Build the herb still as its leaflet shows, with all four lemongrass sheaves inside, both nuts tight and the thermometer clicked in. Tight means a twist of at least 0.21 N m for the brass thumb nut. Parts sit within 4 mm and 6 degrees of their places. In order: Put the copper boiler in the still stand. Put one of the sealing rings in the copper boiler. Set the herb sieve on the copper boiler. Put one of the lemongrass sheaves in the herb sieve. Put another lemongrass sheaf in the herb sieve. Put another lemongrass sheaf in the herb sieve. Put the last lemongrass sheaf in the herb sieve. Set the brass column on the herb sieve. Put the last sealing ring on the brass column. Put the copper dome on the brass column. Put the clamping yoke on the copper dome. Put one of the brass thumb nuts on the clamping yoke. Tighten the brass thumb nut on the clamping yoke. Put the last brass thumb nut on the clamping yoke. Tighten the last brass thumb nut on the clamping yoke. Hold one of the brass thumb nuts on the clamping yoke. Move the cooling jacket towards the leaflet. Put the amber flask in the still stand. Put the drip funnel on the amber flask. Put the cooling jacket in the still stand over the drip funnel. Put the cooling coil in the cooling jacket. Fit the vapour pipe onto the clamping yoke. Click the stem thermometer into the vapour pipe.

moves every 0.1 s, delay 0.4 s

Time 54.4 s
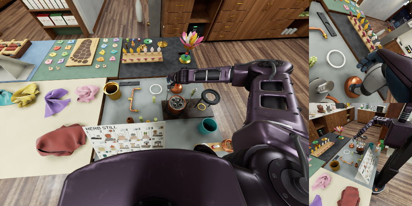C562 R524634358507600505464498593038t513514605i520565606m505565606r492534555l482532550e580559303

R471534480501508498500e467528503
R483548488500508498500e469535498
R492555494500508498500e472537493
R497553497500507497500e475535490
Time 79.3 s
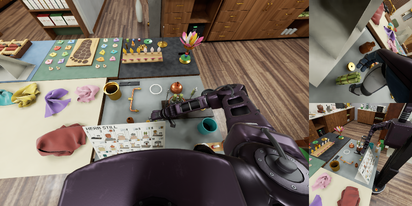C562 R501673308499598517400500494038t512514605i520565606m506565605r492534555l482533550e572584299

Rt500507500i500494500m500495500
R499500499
Rt500507500i500494500m500495500
Rt500506500i500494500m500495500
Rt500505500i500494500m500495500
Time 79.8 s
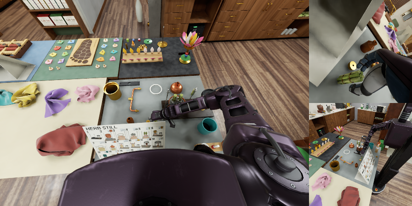C562 R501674309499598518400500494038t512514605i520564606m506564605r492534555l482533550e572585298

Rt500505500i500493500m500495500
Rt500501500i499498500m500495500
Rt500504499i499497499m500499500
Rt501510497i499496498m499498498r500500499l500500499
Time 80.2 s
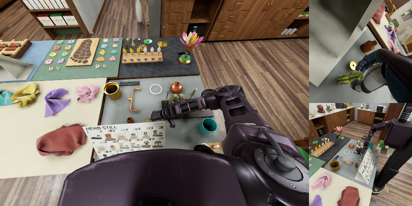C562 R501674309499598518400500494022t512523605i520556606m506557605r492534555l482533550e572585298

Rt502515496i499494498m499496498r500500497l500500498
Ri499493498m500495498l501500498
R499496499t501513496i499492498l501501498
R499490499m500494498r500500498l501501498
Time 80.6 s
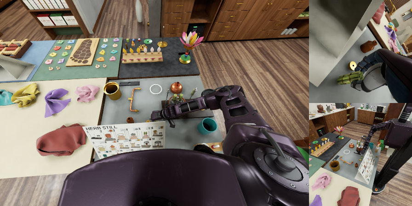C562 R501674309499598518400500494019t512523605i520554606m506555606r492534555l482533550e572585298

R499481500r500500498
R499475500
R499481499r500500498l500500498
hold
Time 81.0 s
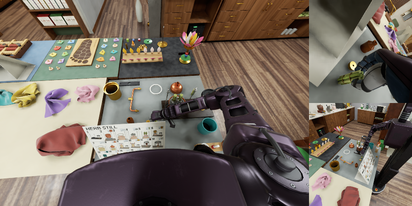C562 R501674308499598518400500494017t513525605i520554606m506555605r492534553l482533548e572584298

R499499499
Rr500501498l500500498
R502497499
R519487498500505500500
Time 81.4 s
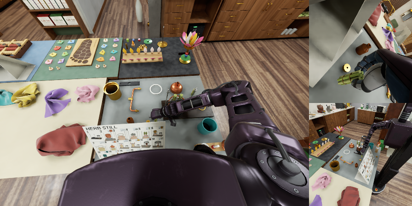C562 R501666309499598518400500494017t512525604i521554606m505555605r492534551l482534546e575579300

R537475496499510500500
R548468494499513500500r500501499l500501500
R548467495499514501500
R545467500499514501500
